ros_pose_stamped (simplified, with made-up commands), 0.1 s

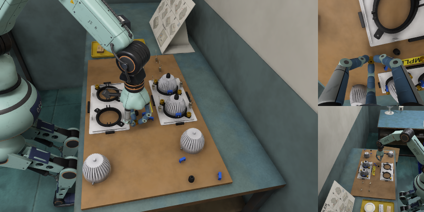R 436 -277 62, 0 0 -100, 70 72 0, 13, tips 0 -14 147, 13 8 146, -13 8 146. Base. Camera 377 -807 637, 19 70 -69, 98 -22 4
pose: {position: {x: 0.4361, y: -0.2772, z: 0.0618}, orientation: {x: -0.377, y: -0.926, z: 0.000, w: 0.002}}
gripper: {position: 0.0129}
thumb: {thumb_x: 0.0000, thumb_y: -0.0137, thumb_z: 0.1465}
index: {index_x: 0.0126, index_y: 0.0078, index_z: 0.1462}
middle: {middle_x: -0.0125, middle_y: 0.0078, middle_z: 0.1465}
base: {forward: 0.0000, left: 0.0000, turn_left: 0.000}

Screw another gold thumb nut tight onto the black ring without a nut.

pose: {position: {x: 0.4217, y: -0.2662, z: 0.0618}, orientation: {x: -0.151, y: -0.989, z: -0.003, w: 0.005}}
gripper: {position: 0.0000}
thumb: {thumb_x: 0.0000, thumb_y: -0.0080, thumb_z: 0.1438}
index: {index_x: 0.0064, index_y: 0.0035, index_z: 0.1428}
middle: {middle_x: -0.0053, middle_y: 0.0032, middle_z: 0.1427}
base: {forward: -0.0001, left: -0.0001, turn_left: 0.000}
